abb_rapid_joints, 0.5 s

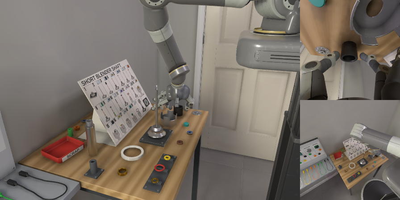R joints -28 80 -37 123 -18 -20 37, 424 -220 824, 10 -49 -87, 99 16 2, 56, tips 0 -41 176, 30 124 157, 0 38 178, -30 124 157. Torso joints 949. Base. Camera 155 885 1326, 33 -87 -38, -94 -35 -1
MoveAbsJ [-28.5,80.0,-37.0,123.3,-17.6,-19.9,36.7], vmax, fine, tool0;
g_MoveTo 56.4;
Set_thumb [0.0,-41.2,175.7];
Set_index [30.3,124.3,157.3];
Set_middle [0.0,38.5,178.0];
Set_ring [-30.3,124.4,157.2];
Set_torso [948.5];
Set_base [0.0,0.0,0.0];

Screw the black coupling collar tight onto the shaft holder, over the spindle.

g_MoveTo 42.3;
Set_thumb [0.0,-35.5,175.8];
Set_index [30.3,124.1,157.9];
Set_middle [0.0,32.4,178.0];
Set_ring [-30.3,124.6,157.6];
